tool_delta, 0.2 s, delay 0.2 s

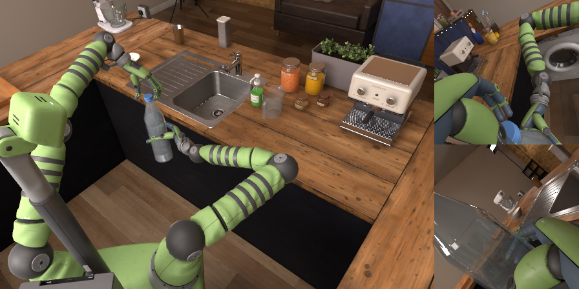R -362 922 1064, -99 8 14, 14 -3 99, 77, tips 14 -4 146, 22 88 144, 5 88 145. L -350 729 1076, 0 100 0, -99 0 16, 64, tips 15 -1 145, 23 -80 144, 6 -80 144. Camera 1110, -6 69 72, 100 8 0

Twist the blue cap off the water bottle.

R502500500500499499485t505530503i499468494m501483496 L495501500500500500486t500488502i499508499m500505499
